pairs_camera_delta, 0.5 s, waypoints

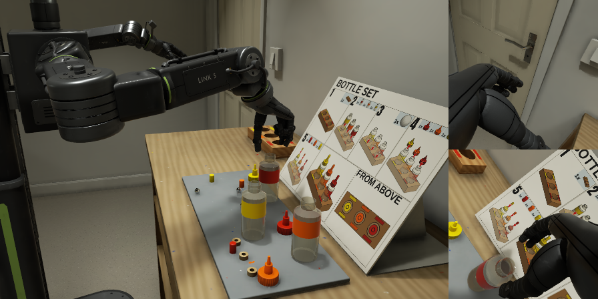R 103 -13 828, 0 94 33, 83 -19 53, 60, tips 13 3 105, 20 75 106, 5 76 105, -8 34 56, -18 33 50. L -169 -349 1468, 75 67 -5, -33 31 -89, 81, tips 13 10 103, 18 -89 104, 3 -90 105, -11 -90 102, -24 -88 86. Base. Camera 406, 0 -94 -33

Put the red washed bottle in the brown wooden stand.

R: position x=-1 y=+54 z=+19 rotation rx=-0.5 ry=+0.0 rz=+0.1 grip=+1 thumb thumb_x=+0 thumb_y=+0 thumb_z=+0 index index_x=+0 index_y=+0 index_z=+0 middle middle_x=+0 middle_y=+0 middle_z=+0 ring ring_x=+0 ring_y=+0 ring_z=+0 little little_x=+0 little_y=+0 little_z=-1 | L: position x=+0 y=+0 z=+0 thumb thumb_x=+0 thumb_y=+0 thumb_z=+0 ring ring_x=+0 ring_y=+0 ring_z=+0 | base forward=+0 left=+0 turn_left=+0.0
